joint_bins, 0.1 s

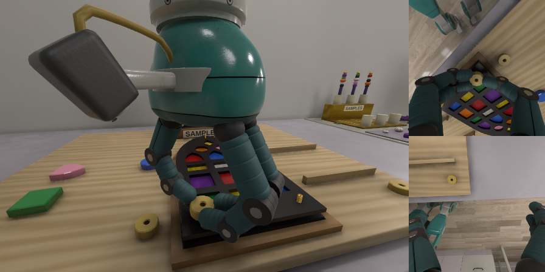R joints 114 108 -88 133 -76 81 -58, 360 -338 932, 0 1 -100, 27 -96 -1, 126, tips 0 -94 133, 12 93 134, -12 93 134. L joints 142 39 -110 129 -78 51 167, 311 14 868, 0 -1 -100, 52 85 -1, 15, tips 0 17 129, 12 -14 131, -12 -15 131. Torso joints 409. Base. Camera 192 5 982, 95 5 -31, 6 -100 0

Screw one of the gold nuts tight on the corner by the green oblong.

128 128 128 128 128 128 128 255 128 128 128 128 128 128 128 128 128 127 127 127 128 127 128 130 0 128 128 128 128 128 128 128 128 128 128 128 128 128
